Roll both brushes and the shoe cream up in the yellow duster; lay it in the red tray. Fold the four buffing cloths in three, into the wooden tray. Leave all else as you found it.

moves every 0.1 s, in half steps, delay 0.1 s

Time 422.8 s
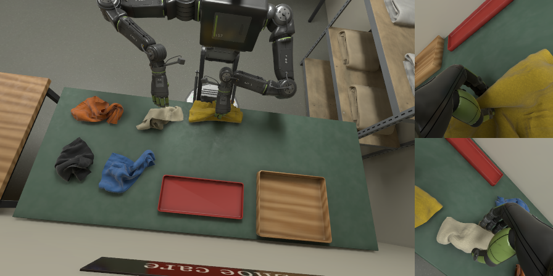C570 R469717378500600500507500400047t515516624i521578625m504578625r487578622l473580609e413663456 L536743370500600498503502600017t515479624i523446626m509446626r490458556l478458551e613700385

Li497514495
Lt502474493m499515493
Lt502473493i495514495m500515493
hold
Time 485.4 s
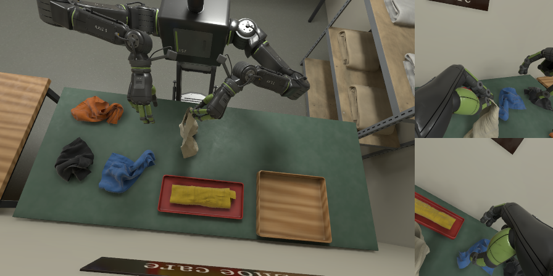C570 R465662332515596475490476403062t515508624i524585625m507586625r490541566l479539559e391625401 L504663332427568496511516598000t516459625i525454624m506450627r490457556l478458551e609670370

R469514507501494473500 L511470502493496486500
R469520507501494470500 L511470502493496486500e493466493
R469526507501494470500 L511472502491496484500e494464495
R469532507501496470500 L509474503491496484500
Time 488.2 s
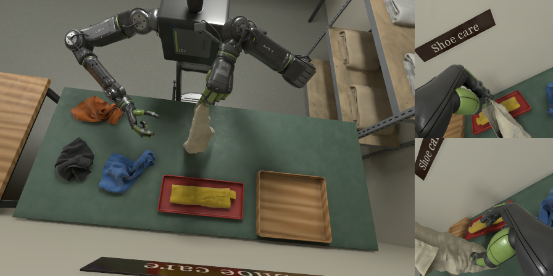C570 R460701336597514481481500402062t515508624i524585625m507586625r490541566l479539559e373688429 L511643331470591470510535593000t515459625i524454624m506450627r490457556l478458551e596642364

hold
hold
hold
L504498502
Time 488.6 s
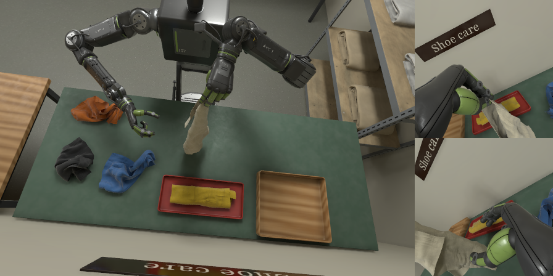C570 R460701336597513481481501402062t515508624i524585625m507586625r490541566l479539559e373688429 L511643331470591470510535593000t515459625i524454624m506450627r490457556l478458551e596642364

R505498504 L507498503
hold
R504498502
hold
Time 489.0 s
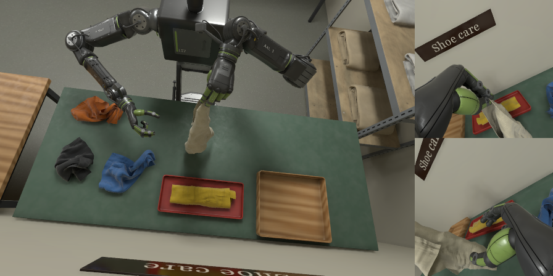C570 R461701336597513481481501402062t515508624i524585625m507586625r490541566l479539559e373689429 L512643331470591470510535593000t515459625i524454624m506450627r490457556l478458551e597643364

hold
hold
hold
hold
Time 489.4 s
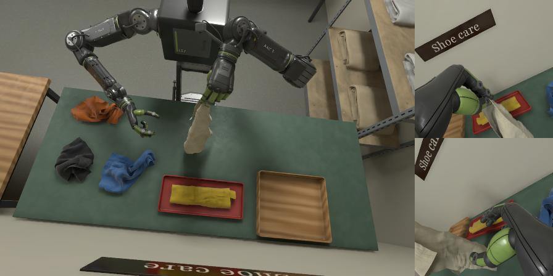C570 R461701336597513481481501402062t515508624i524585625m507586625r490541566l479539559e373689429 L512643331470591470510535593000t515459625i524454624m506450627r490457556l478458551e597643364

hold
hold
hold
hold
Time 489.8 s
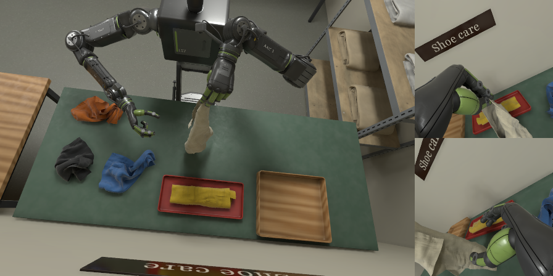C570 R461701336597513481481501402062t515508624i524585625m507586625r490541566l479539559e373689429 L512643331470591470510535593000t515459625i524454624m506450627r490457556l478458551e597643364

hold
hold
hold
hold
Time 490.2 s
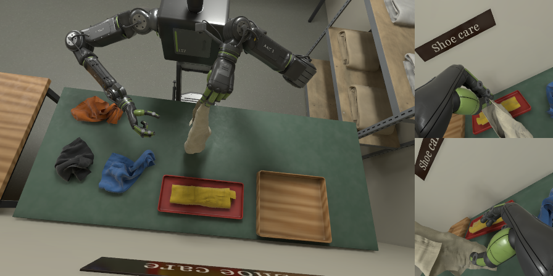C570 R461701336597513481481501402062t515508624i524585625m507586625r490541566l479539559e373689429 L512643331470591470510535593000t515459625i524454624m506450627r490457556l478458551e597643364

hold
hold
hold
hold
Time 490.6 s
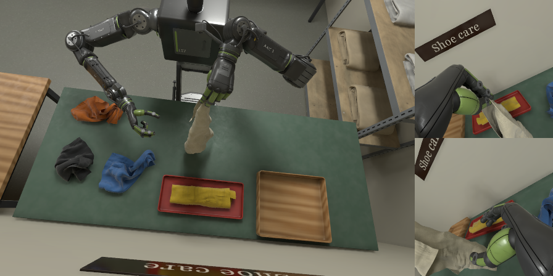C570 R461701336597513481481501402062t515508624i524585625m507586625r490541566l479539559e373689429 L512643331470591470510535593000t515459625i524454624m506450627r490457556l478458551e597643364

hold
hold
hold
hold
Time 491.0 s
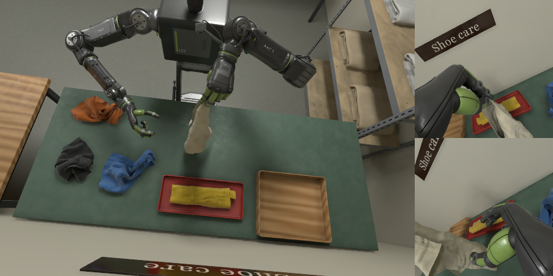C570 R461701336597513481481501402062t515508624i524585625m507586625r490541566l479539559e373689429 L512643331470591470510535593000t515459625i524454624m506450627r490457556l478458551e597643364

hold
hold
hold
hold
